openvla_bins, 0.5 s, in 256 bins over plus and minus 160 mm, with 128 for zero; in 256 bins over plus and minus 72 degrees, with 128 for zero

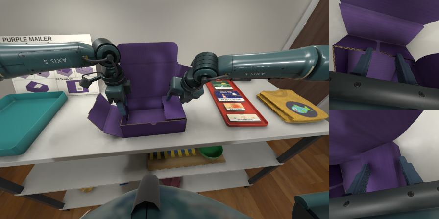R 46 -42 506, -28 32 91, 96 12 26, 59. L -160 -8 478, -1 70 71, -13 -71 69, 45. Base. Head -6 42. Camera 1192, 0 -74 -67

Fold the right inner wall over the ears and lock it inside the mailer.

130 142 141 129 137 118 106 128 128 128 128 128 128 106 128 128 128 128 128
